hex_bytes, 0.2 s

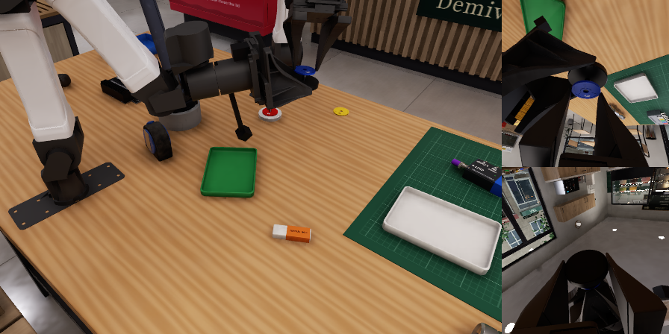R 88 313 607, 98 -12 19, -18 4 98, 55. L 94 272 610, -6 90 -44, 100 8 3, 37. Camera 482, 0 64 77, 100 0 0

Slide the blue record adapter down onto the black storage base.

8048018007FF80A7FF67882080483D7F380B806937
